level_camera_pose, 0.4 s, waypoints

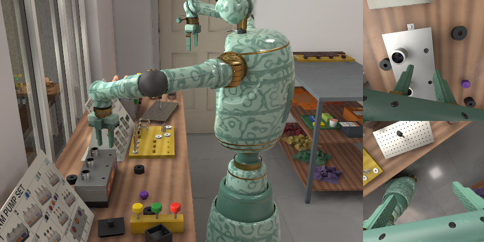R 57 442 2170, 0 100 0, 33 0 95, 110. L -298 668 1424, 0 100 0, 94 0 -33, 39. Base. Camera 807, 0 37 93, 100 0 0
R514611792500600500533500595110 L426667606500600500594500467039 B500500500

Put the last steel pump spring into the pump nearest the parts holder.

L441670640500600500594500467039
